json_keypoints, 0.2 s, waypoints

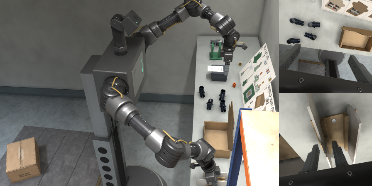R 583 -286 40, 34 3 -94, -8 100 0, 30. L 587 265 386, 0 0 -100, 0 -100 0, 110. Base. Camera 529 -1276 1394, -24 75 -62, 97 24 -7
{"right": {"points": [542.3, -289.2, 152.3, 585.4, -310.8, 39.6, 581.5, -261.3, 39.5]}, "left": {"points": [587.5, 265.3, 505.7, 587.5, 200.3, 385.7, 587.4, 330.3, 385.7]}, "base": [0.0, 0.0, 0.000]}

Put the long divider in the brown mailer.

{"right": {"points": [542.4, -289.2, 153.1, 584.4, -296.0, 40.4, 582.8, -276.1, 40.4]}, "left": {"points": [587.5, 265.3, 505.8, 587.5, 200.3, 385.8, 587.4, 330.3, 385.8]}}
